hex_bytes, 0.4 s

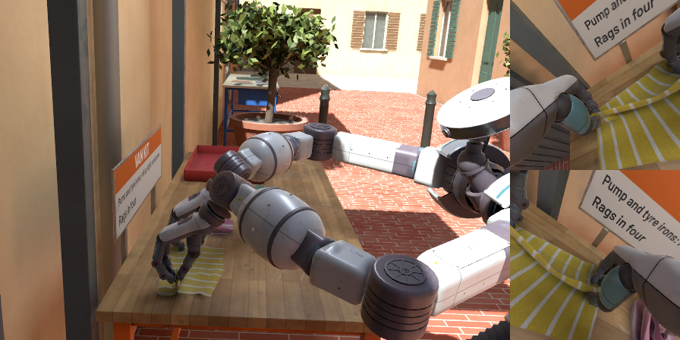R -163 589 1363, -1 100 1, -100 -1 -2, 21, tips 22 39 152, 30 78 154, 6 82 154. L -163 566 1131, -5 100 -1, 100 5 1, 0, tips 22 -51 151, 30 -71 154, 6 -70 153. Base. Camera 1459, 1 26 97, 100 -4 0

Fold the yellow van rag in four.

7FD8137FF800800800E8380081C7FE8007D77F88017E27FE800800800800800800FFB800800800800800800800800800800800800
